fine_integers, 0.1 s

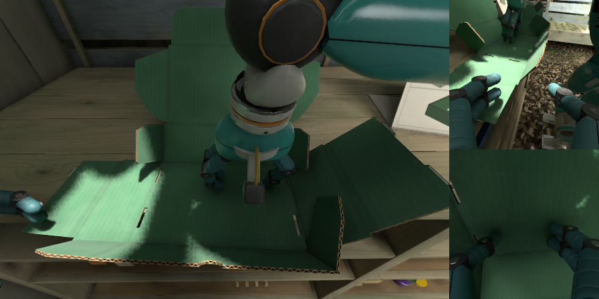R 383 -32 801, 21 2 -98, 5 100 3, 66, tips 0 -42 145, 12 42 146, -12 40 146. L 273 247 820, 18 -92 -34, -98 -20 0, 66, tips 0 42 145, 12 -41 146, -12 -41 146. Base. Head 0 42. Camera 190 0 1041, 74 0 -67, 0 -100 0
38304,-3228,80069,797,29257,347,6574,0,-4155,14538,1152,4218,14599,-1152,4040,14629,27282,24733,82037,16332,-13350,11379,6643,0,4244,14495,1152,-4084,14645,-1151,-4134,14625,0,0,0,-5,7336

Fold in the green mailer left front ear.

38292,-3326,78941,789,29298,415,7267,0,-4362,14632,1152,5160,14652,-1151,4068,14632,25107,24139,81937,16551,-13171,11533,6613,0,4251,14491,1151,-4092,14639,-1151,-4057,14642,5,5,1,1,7329
